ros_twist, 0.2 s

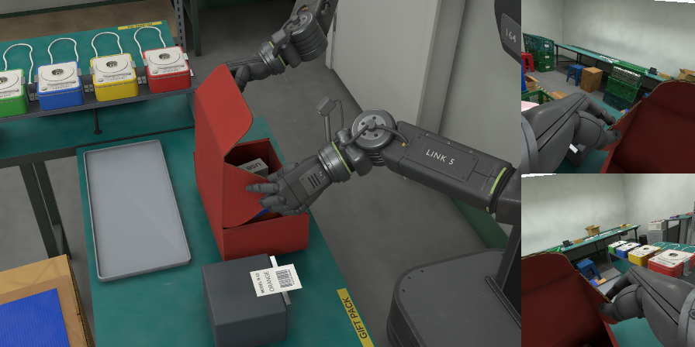R 672 -125 175, 58 57 -58, 70 -71 0, 0, tips 13 34 104, 13 46 106, 5 37 60, -8 33 54, -18 33 48. L 673 122 174, 58 -57 -58, -70 -71 0, 0, tips 17 -30 105, 22 -43 106, 6 -36 58, -8 -33 52, -18 -33 48. Base. Camera 878 851 852, -21 -73 -65, -96 29 -1

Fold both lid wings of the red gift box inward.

right_twist: {linear: {x: -0.033, y: 0.066, z: -0.029}, angular: {x: -0.01, y: 0.00, z: -0.19}}
right_gripper: {position: 0.000}
right_thumb: {thumb_x: -0.002, thumb_y: -0.001, thumb_z: -0.002}
right_index: {index_x: -0.003, index_y: 0.009, index_z: 0.004}
right_middle: {middle_x: 0.000, middle_y: 0.001, middle_z: -0.005}
right_ring: {ring_x: 0.000, ring_y: 0.000, ring_z: -0.007}
right_little: {little_x: 0.003, little_y: 0.000, little_z: -0.007}
left_twist: {linear: {x: -0.036, y: -0.059, z: -0.028}, angular: {x: 0.00, y: 0.01, z: 0.23}}
left_gripper: {position: 0.000}
left_thumb: {thumb_x: 0.000, thumb_y: 0.000, thumb_z: 0.000}
left_index: {index_x: 0.000, index_y: 0.000, index_z: 0.000}
left_middle: {middle_x: -0.002, middle_y: -0.001, middle_z: -0.011}
left_ring: {ring_x: 0.000, ring_y: 0.000, ring_z: -0.007}
left_little: {little_x: -0.002, little_y: 0.000, little_z: -0.006}
cmd_vel: {linear: {x: 0.000, y: 0.000}, angular: {z: 0.00}}
